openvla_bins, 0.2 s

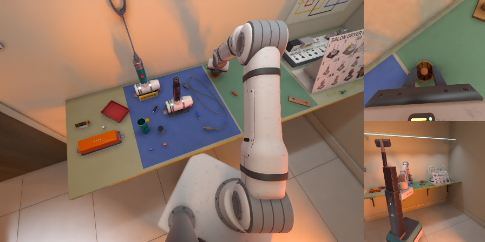R 211 -308 954, 10 2 100, 97 20 -10, 39. Base. Head 28 63. Camera 739, 0 -45 -89

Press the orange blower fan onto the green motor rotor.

128 128 128 128 129 128 1 128 128 128 128 128
